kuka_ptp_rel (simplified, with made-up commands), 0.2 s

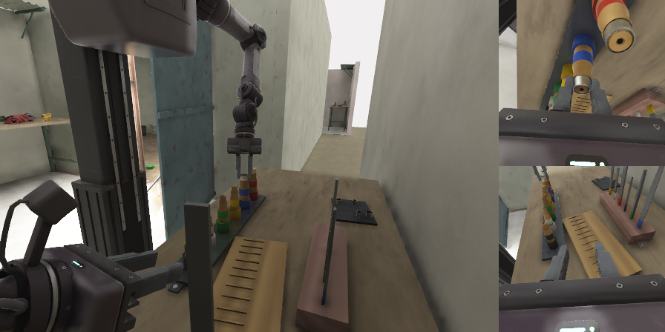R joints 31 75 -97 82 2 59 29, 305 -295 161, 16 91 -37, 98 -18 0, 38. L joints 54 75 -123 121 -9 -20 -143, 230 201 126, 14 -37 -92, 94 34 1, 24. Torso joints 932. Base. Camera 505 -513 379, -33 90 -28, 94 34 2

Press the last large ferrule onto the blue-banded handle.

L: PTP_REL {A1 0.01, A2 -0.18, A3 0.07, A4 -0.23, A5 -0.07, A6 0.10, A7 0.13}
L: GRIP(39.5)
